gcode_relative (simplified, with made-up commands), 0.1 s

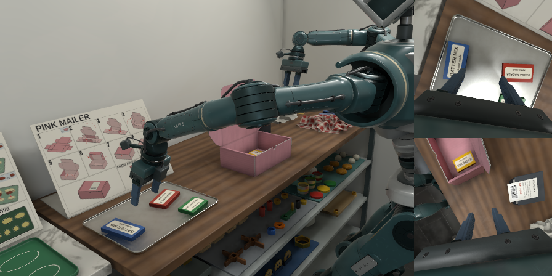R 518 -284 1019, 5 24 -97, 97 -23 0, 39. L 517 542 864, 33 5 -94, 15 -99 0, 76. Base. Camera -240 1124 1340, 63 -71 -32, -76 -65 -4

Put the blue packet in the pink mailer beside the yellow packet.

T2 G91 G1 X0.3 Y21.0 Z-2.5 A0.2 B0.0 C0.4 S75.9
